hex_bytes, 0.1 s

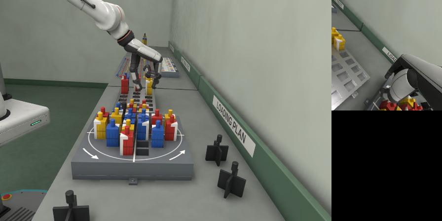R -58 263 915, 6 100 3, 93 -6 37, 21, tips 21 36 177, 22 97 178, 9 61 101, -14 58 90, -30 56 81. Camera 443, 3 37 93, 100 -7 0

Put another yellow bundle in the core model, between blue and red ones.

92086C8088047FE7F5D918008008008008008007FA7FB8168008018177F980180F
